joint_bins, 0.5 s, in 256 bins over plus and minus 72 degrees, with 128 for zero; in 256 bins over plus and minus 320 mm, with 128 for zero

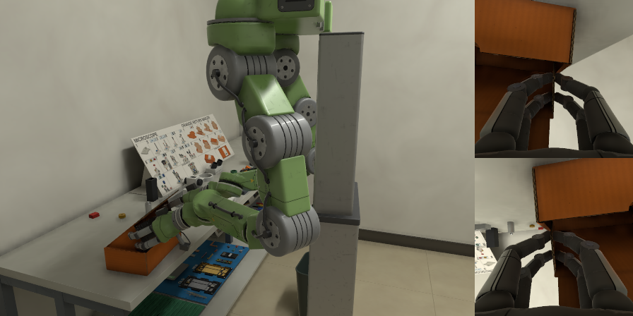R joints -42 -32 1 119 110 57 146, 422 -101 108, 89 -4 -46, 8 99 8, 0, tips 19 -9 146, 18 4 145, -18 6 146, -18 -6 146. L joints -39 -42 18 110 112 51 147, 424 102 109, 89 1 -45, -5 100 -8, 0, tips 18 6 147, 18 -7 146, -18 -7 146, -18 6 146. Torso joints 748. Base. Camera -131 961 596, 27 -93 -25, -96 -27 -2

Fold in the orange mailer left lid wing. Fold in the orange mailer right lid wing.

125 129 126 125 118 127 139 0 128 128 128 128 128 128 128 128 128 128 128 128 125 130 124 126 118 126 140 0 128 128 128 128 128 128 128 128 128 128 128 128 128 128 128 128
